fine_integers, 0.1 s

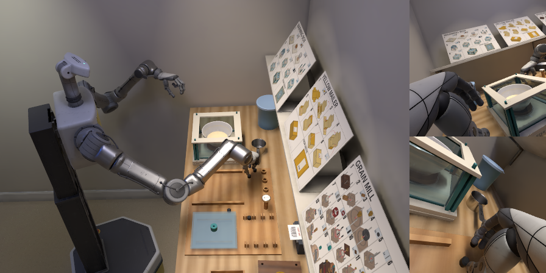R 772 -303 62, 4 3 -100, 78 62 5, 31, tips 15 27 134, 26 74 136, 7 75 135, -11 44 72. L 588 264 236, 19 -52 -83, -81 40 -44, 40, tips 14 -23 134, 26 -79 135, 7 -79 135, -11 -43 71. Base. Camera 139 -1576 1432, 24 74 -63, 93 -35 -6
77195,-30320,6218,13536,28074,743,3111,1474,2724,13399,2596,7449,13562,689,7460,13541,-1069,4355,7151,58845,26435,23621,14267,-25490,8827,3994,1399,-2273,13414,2608,-7869,13547,698,-7905,13532,-1058,-4342,7110,0,0,0

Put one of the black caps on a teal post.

77172,-30272,5168,13535,28074,747,3145,1461,2702,13400,2602,7468,13566,686,7477,13555,-1059,4363,7089,58854,26438,23614,14265,-25487,8836,4005,1414,-2337,13425,2609,-7866,13545,693,-7880,13514,-1061,-4350,7080,1,2,0
